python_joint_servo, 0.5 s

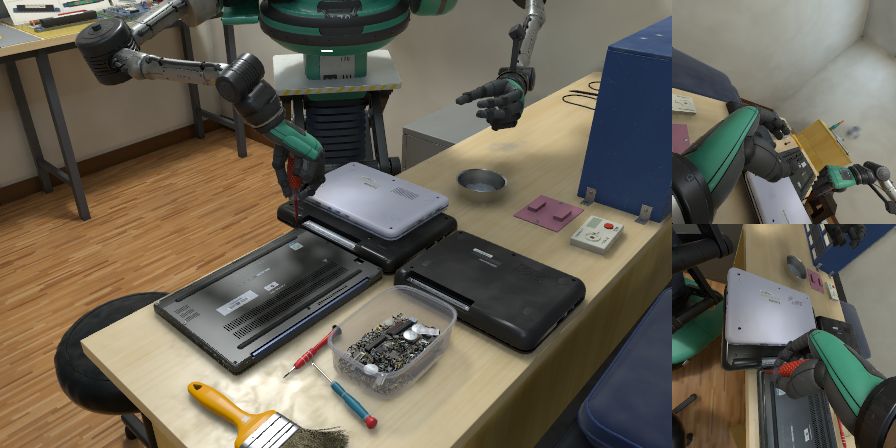R joints 66 52 -67 109 90 -71 -47, 435 -117 96, 6 -13 -99, -10 99 -14, 9, tips 15 33 124, 24 58 125, 5 56 125, -10 43 56, -22 42 51. L joints -66 59 31 137 41 22 95, 363 211 207, 37 -93 -2, -93 -36 -3, 42, tips 15 -18 124, 23 -75 126, 6 -75 125, -10 -40 66, -21 -39 60. Torso joints 229. Base. Camera 1373 -137 584, -85 8 -51, 11 99 -2
right.servo_j([1.145, 0.910, -1.168, 1.901, 1.564, -1.232, -0.825])
right.gripper.move(0.009)
right.move_thumb(0.015, 0.033, 0.124)
right.move_index(0.024, 0.058, 0.125)
right.move_middle(0.005, 0.056, 0.125)
right.move_ring(-0.010, 0.043, 0.056)
right.move_little(-0.022, 0.042, 0.051)
left.servo_j([-1.152, 1.023, 0.541, 2.399, 0.717, 0.387, 1.653])
left.gripper.move(0.042)
left.move_thumb(0.015, -0.018, 0.124)
left.move_index(0.023, -0.075, 0.126)
left.move_middle(0.006, -0.075, 0.125)
left.move_ring(-0.010, -0.040, 0.066)
left.move_little(-0.021, -0.039, 0.060)
torso.move(0.229)
base.move(0.000, 0.000, 0.000)

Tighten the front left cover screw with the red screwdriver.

right.servo_j([1.269, 0.663, -1.249, 1.616, 1.735, -1.707, -1.801])
right.gripper.move(0.001)
right.move_thumb(0.018, 0.049, 0.119)
right.move_index(0.022, 0.047, 0.122)
right.move_middle(0.006, 0.052, 0.124)
right.move_ring(-0.010, 0.044, 0.056)
right.move_little(-0.021, 0.042, 0.050)
left.servo_j([-1.154, 1.023, 0.545, 2.400, 0.716, 0.387, 1.655])
left.move_thumb(0.015, -0.018, 0.125)
left.move_ring(-0.010, -0.041, 0.066)
